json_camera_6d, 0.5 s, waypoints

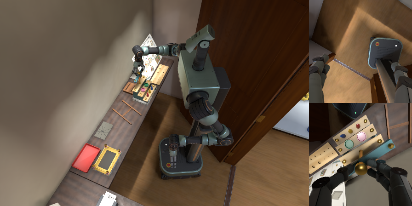R -132 -258 1708, -3 56 83, -79 49 -36, 27, tips 0 -23 146, 12 21 146, -12 22 147. L 128 402 1488, 0 66 75, -10 -75 66, 126, tips 0 75 145, 12 -74 147, -12 -74 147. Base. Camera 1513, 1 -59 -81
{"right": {"position": [-0.132, -0.258, 1.708], "rotation": [0.609, 0.665, -0.432, -0.792, 0.493, -0.359], "gripper": 0.027, "thumb": [0.000, -0.023, 0.146], "index": [0.012, 0.021, 0.146], "middle": [-0.012, 0.022, 0.147]}, "left": {"position": [0.128, 0.402, 1.488], "rotation": [-0.995, 0.074, -0.069, -0.101, -0.749, 0.655], "gripper": 0.126, "thumb": [0.000, 0.075, 0.145], "index": [0.012, -0.074, 0.147], "middle": [-0.012, -0.074, 0.147]}, "base": [0.000, 0.000, 0.000]}

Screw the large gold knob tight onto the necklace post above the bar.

{"right": {"position": [-0.133, -0.260, 1.709], "rotation": [0.976, -0.144, 0.161, 0.210, 0.801, -0.560], "gripper": 0.027, "thumb": [0.000, -0.022, 0.146], "index": [0.012, 0.021, 0.146], "middle": [-0.012, 0.021, 0.146]}, "left": {"position": [0.128, 0.402, 1.488], "rotation": [-0.995, 0.074, -0.068, -0.101, -0.749, 0.655], "gripper": 0.126, "thumb": [0.000, 0.075, 0.145], "index": [0.012, -0.074, 0.147], "middle": [-0.012, -0.074, 0.147]}, "base": [0.000, 0.000, 0.000]}
